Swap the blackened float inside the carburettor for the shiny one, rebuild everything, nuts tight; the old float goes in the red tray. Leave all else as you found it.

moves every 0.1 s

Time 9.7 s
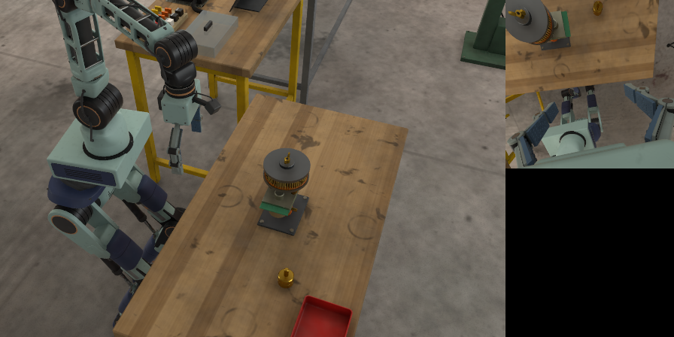C546 R463719482500600500478500402138e398645541

hold
R500498500
R500492500e500492500
R500484500e500483500
R500478500e500478500
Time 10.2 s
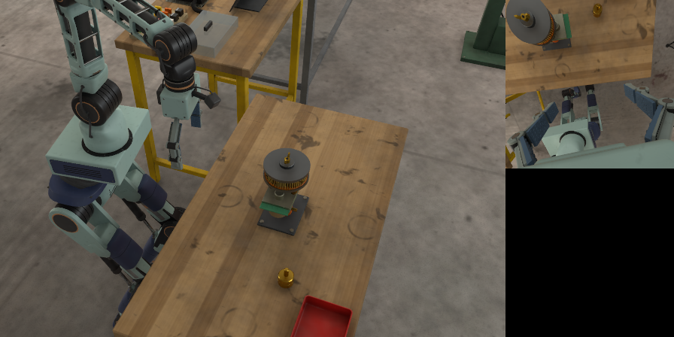C546 R463714482500600500478500402138e398642541

R500475500e500479500
R500475500e500480500
R500477500e500480500
R500481500e500480500
R500482500e500480500
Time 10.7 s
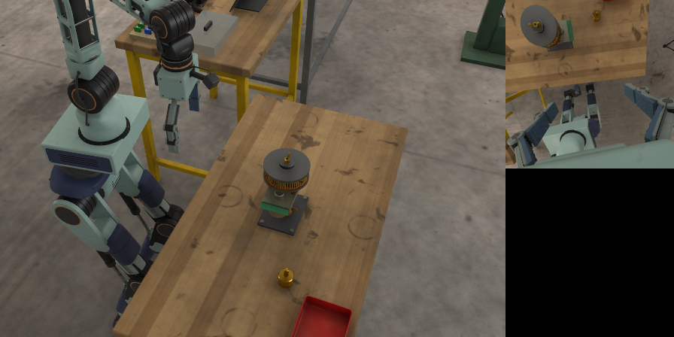C546 R463701482500600500478500402138e398631541

R500481500e500480500
R500480500e500480500
R500480500e500479500
R500484500e500479500
R500490500e501484500
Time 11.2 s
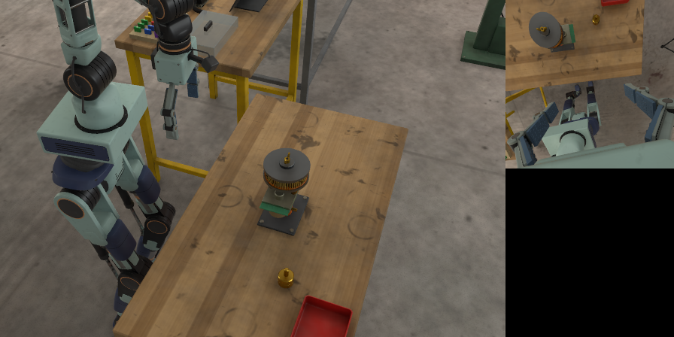C546 R463691482500600500478500402138e398619541

hold
hold
hold
hold
hold
B502497497
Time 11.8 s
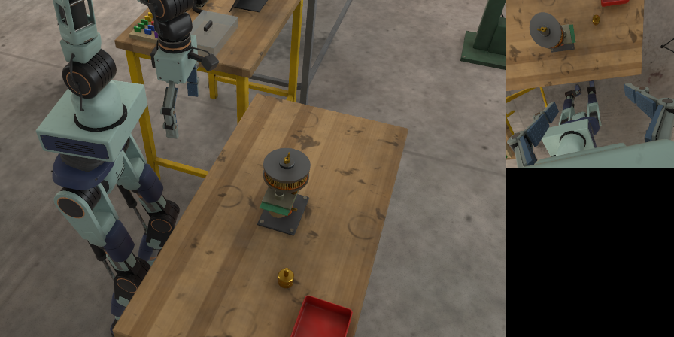C546 R463691482500600500478500402138e398618541

B506490493
B510482487
B513476483
B516471479
B518468477
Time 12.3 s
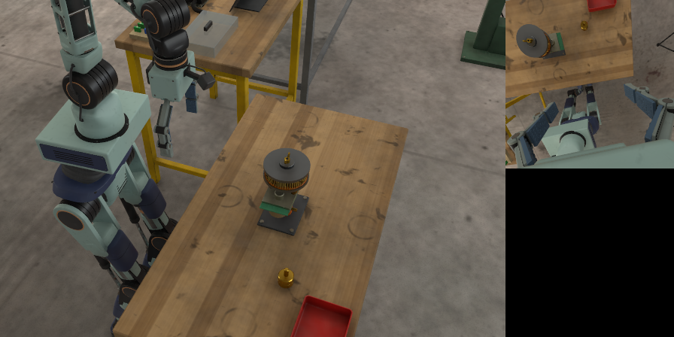C546 R463691465500600500472500404138e401618529

B519467475
B518468476
B516471478
B513476482
B510482487
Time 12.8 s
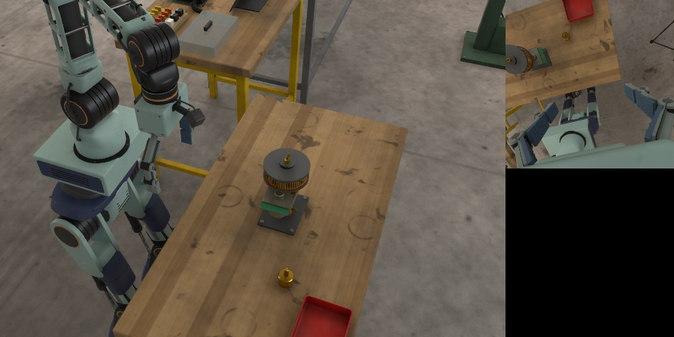C546 R461691441500600500464500407138e404618510

B506488492
R500500501
hold
hold
hold
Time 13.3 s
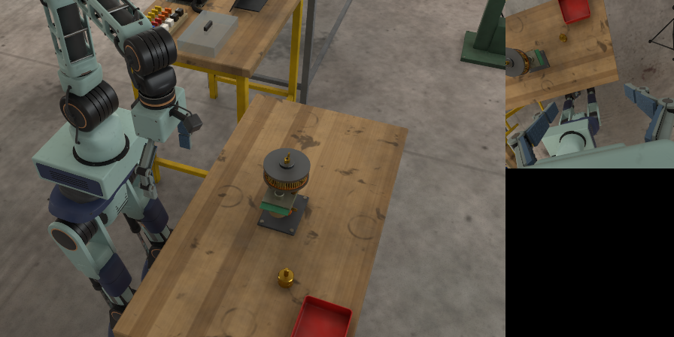C546 R460691439500600500463500407138e405618506

hold
hold
R502501502500500500460
R510504509500498500460
R519509518500496500460
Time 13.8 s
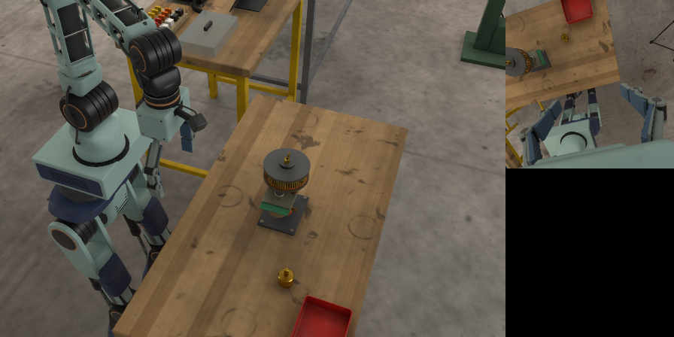C546 R463692441500600500465500406119e405618507

R528513526500491500460
R535515532500486500460
R537517533500484500460
R537517534500484500460
R536517533500484500460
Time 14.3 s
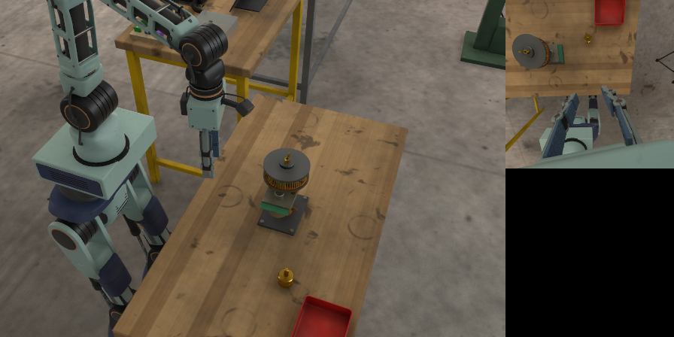C546 R482701458500600499491499400047e409618507

R537517534501483499460
R536517533501484499460
R536517532500484499500
R537518533500483500500
R537518534500484500500
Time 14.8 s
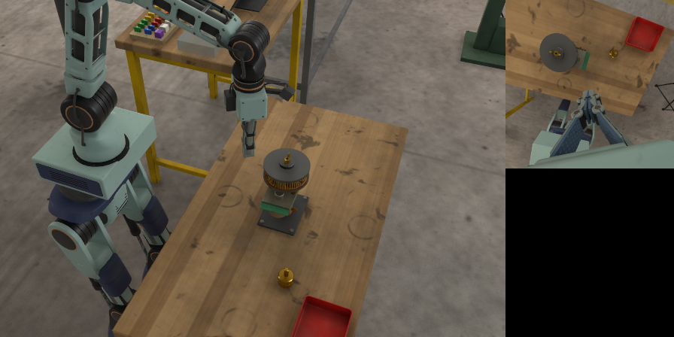C546 R502711477499600499522500403000e421620506

R536518533501484499500
R536518533501484499500
R535519532500484499500
R536520532500484499500
R534520532501485499500
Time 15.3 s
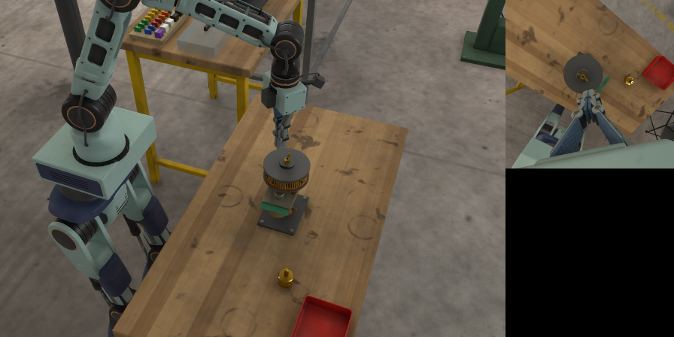C546 R522721495499600500551500414000e437625506

R532520529501486499500
R526519523500491499500
R518517516500495499500
R509510508
hold
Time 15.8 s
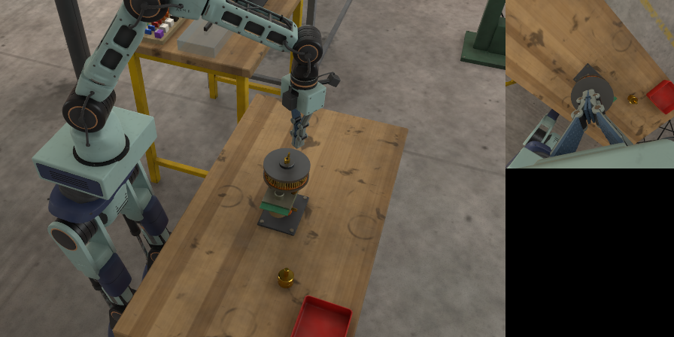C546 R532729504500600500561500421000e449631508

hold
hold
R501506490
R502513482
R502520484
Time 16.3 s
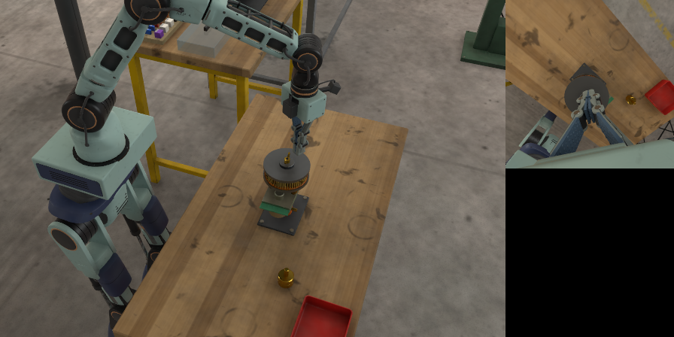C546 R532732500500600500561500420000e450632506

R500522495
R495516508
R491505517
R486499519
R482499518
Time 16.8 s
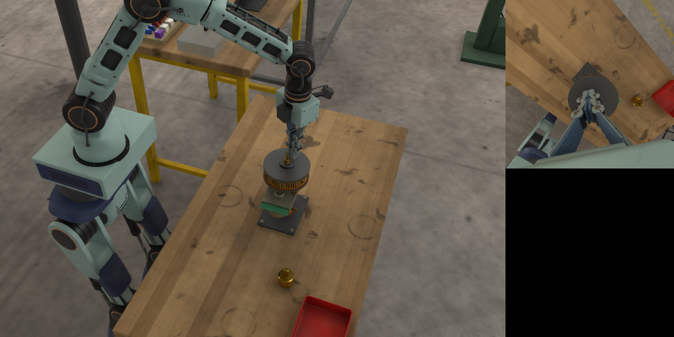C546 R528738505501600500561500420000e449631507

R478499508
R478499495
R480499486
R483500482
R494500479
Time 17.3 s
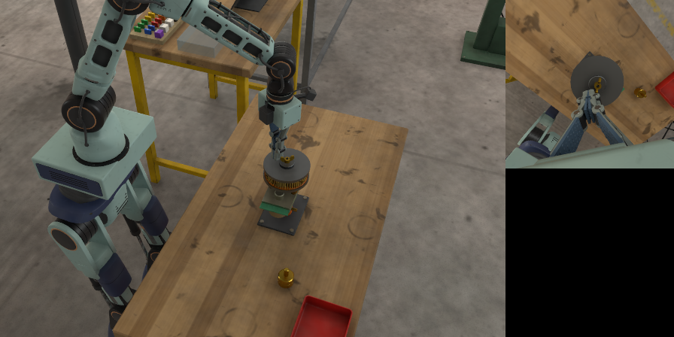C546 R518738501501600500561500421000e441627507

R505500479
R507500486
hold
R501500499
hold
hold
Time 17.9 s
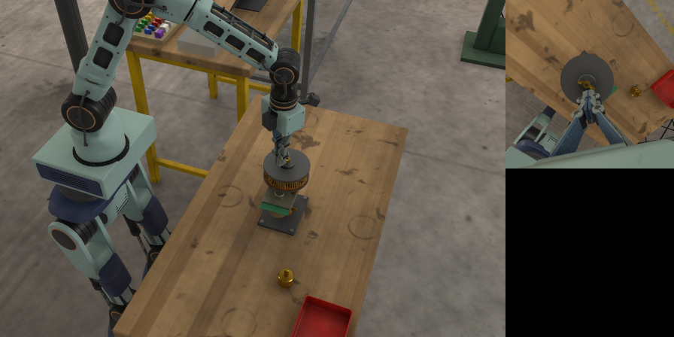C546 R520738496500600500561500420000e443628505

hold
hold
R501500501
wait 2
R508500494
R516500488
R521500493
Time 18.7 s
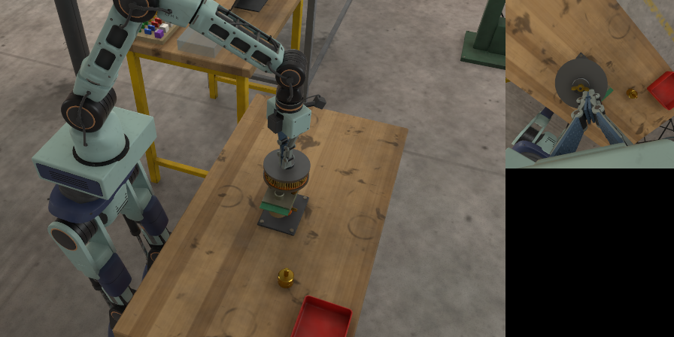C546 R524738493500600500561500420000e445630504

R522501505
R520500515
R518500519
R505500520
R493500522
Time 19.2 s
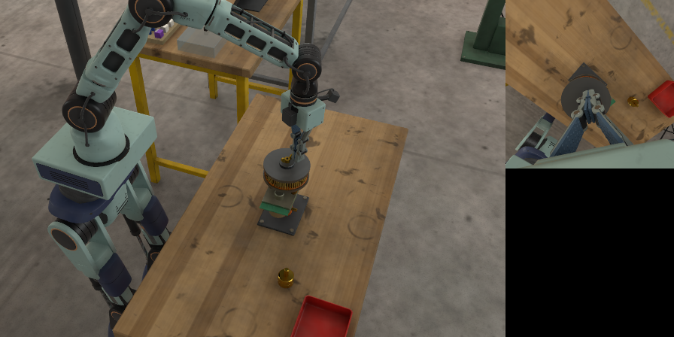C546 R531738501500600500561500420000e451633506

R485500521
R482500519
R480499506
R479499494
R479499486
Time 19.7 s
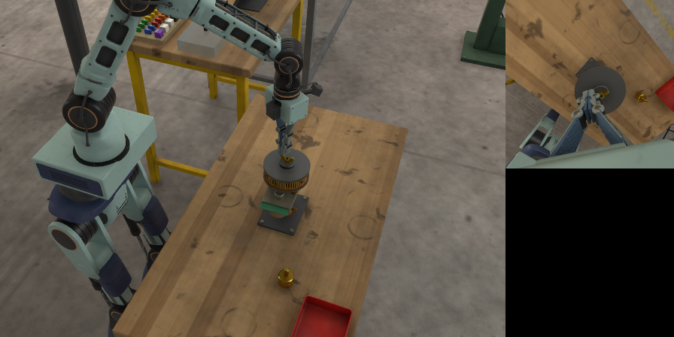C546 R522738505501600500561499421000e444628508

R482500482
R495500479
R507500478
R515500478
R519500480
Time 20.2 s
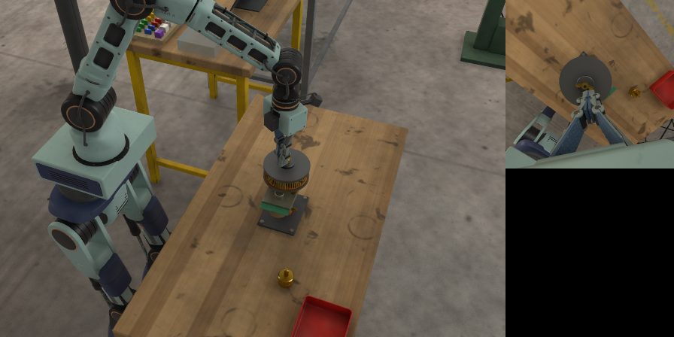C546 R522737494500600500561500420000e444628505

R521501493
R521500507
R520500515
R517500518
R505500520
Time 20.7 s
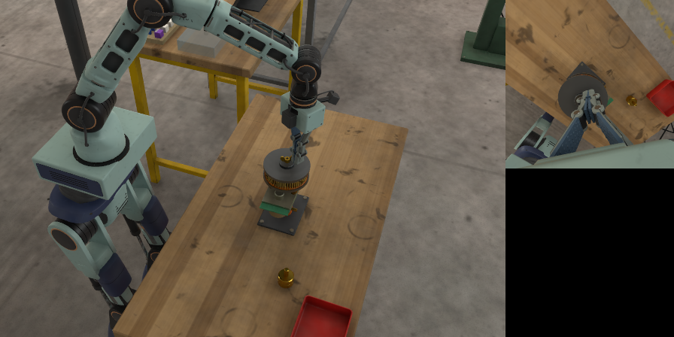C546 R532738499500600500561500420000e451633505

R494500522
R486500522
R482500519
R479499506
R479499493
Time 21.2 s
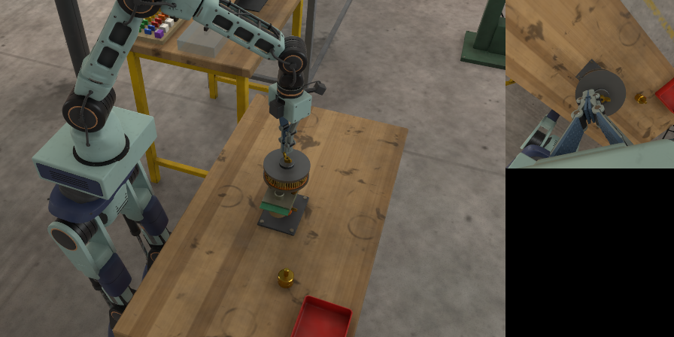C546 R524737506501600500561499421000e445629508

R480500485
R482500482
R494499480
R507500479
R515501479e514508496
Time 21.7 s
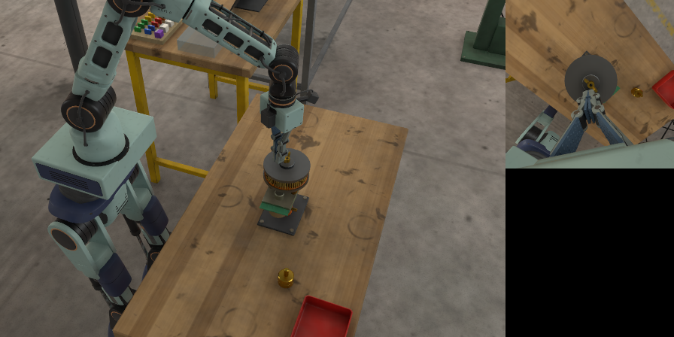C546 R519737498500600500561500421000e442627506

R519501480
R521500494
R521500506
R520500515
R518500519
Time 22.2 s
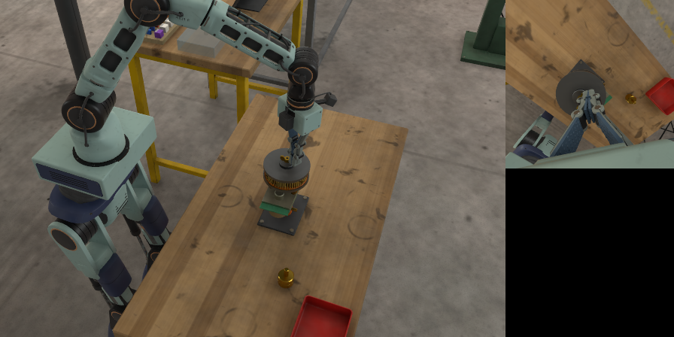C546 R530737496500600500561500420000e450632505

R506500521
R493500521
R485499521
R482499519
R480499506
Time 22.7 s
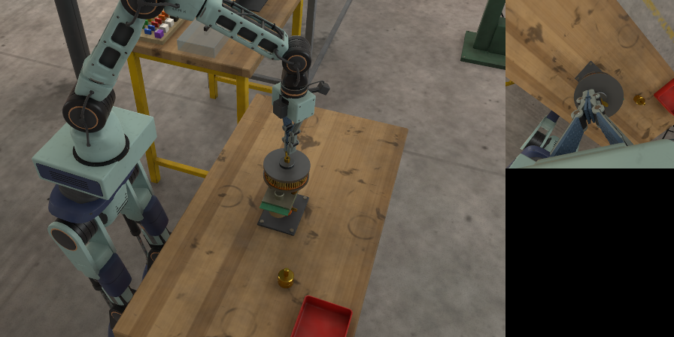C546 R526737507501600500561499421000e447630509

R479500493
R480500485
R483500482
R494500480
R506500479
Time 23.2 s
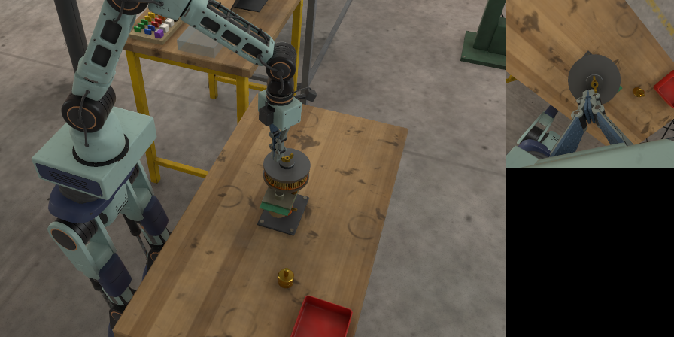C546 R519737499501600500561500421000e441627507

R515500479
R519500480
R521501493
R521501506
R521500515
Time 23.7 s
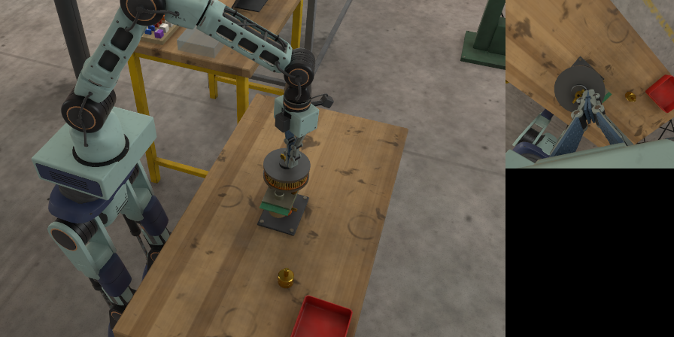C546 R529737495500600500561500420000e449632505

R518499517
R510494512
R502488504500500500532
R493487501
R486491502
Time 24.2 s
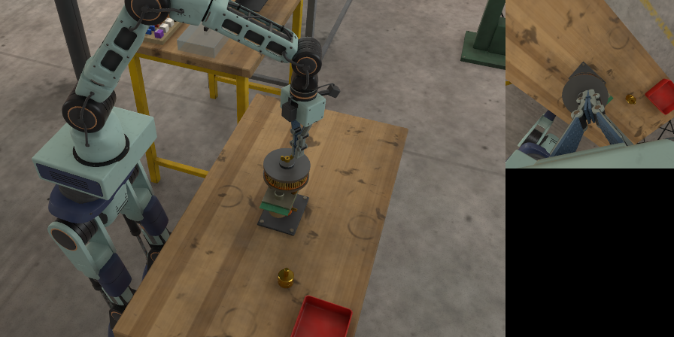C546 R531733499500600500561500420000e450632506

R483495503
R484498502
R490500501
hold
hold
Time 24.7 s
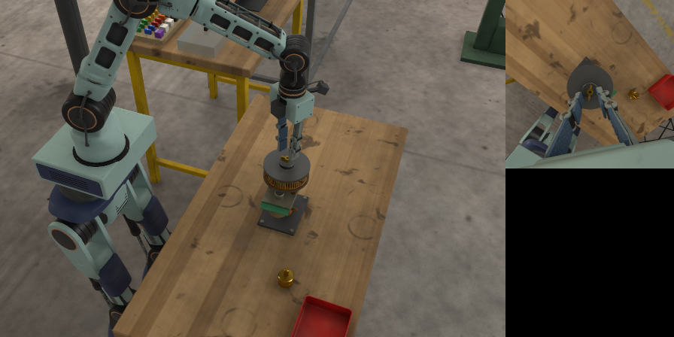C546 R525732500500600500561500420032e444629507

hold
hold
hold
R500505500500504500500
R499510500500506500500
R499513500500504500500
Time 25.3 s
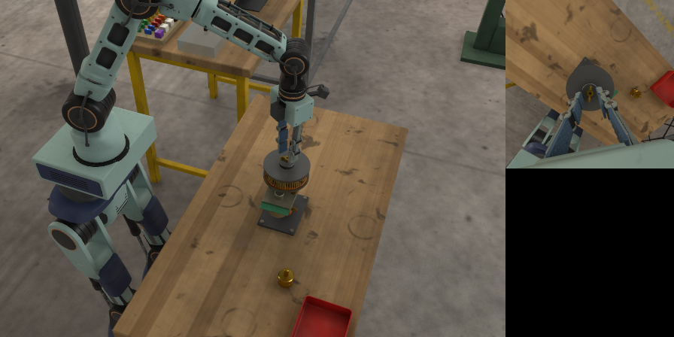C546 R525735500500600500556500417032e445629507

R500512500500502500477
R500507500
hold
hold
hold
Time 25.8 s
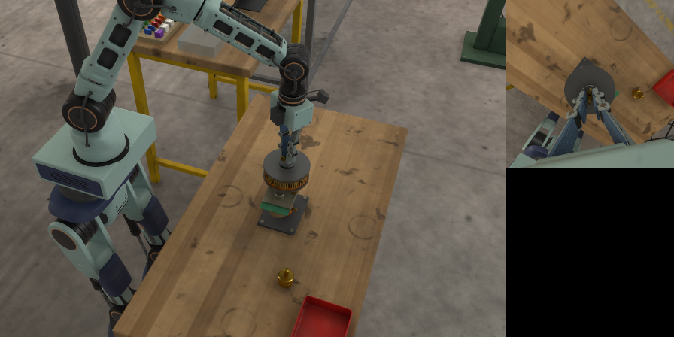C546 R525737500500600500555500417014e446630507

hold
R499500500500496500494
R500500500500478500500
R500500500500459500500
R500500500500451500500
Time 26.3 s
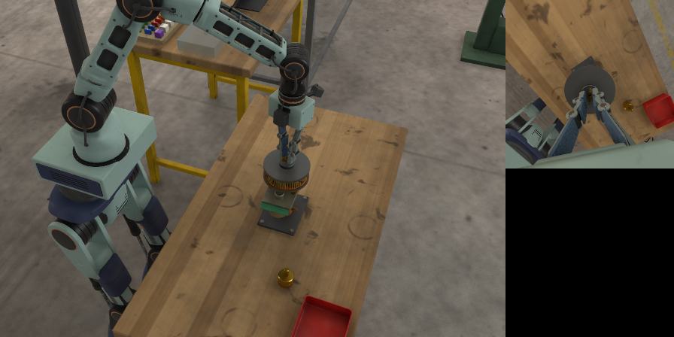C546 R525737500500600500584500446013e446630505

R500500500500448500500
R500500500501449500500
R500500500501449500500
R500500500500449500500
R500500500500452500500e499500494
